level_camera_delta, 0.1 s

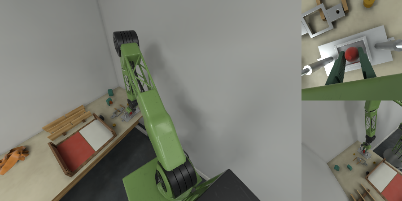R -220 849 723, -32 91 28, 66 0 75, 32. Camera 882, 0 69 73, 100 0 0

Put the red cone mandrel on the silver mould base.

R500500500500500500515
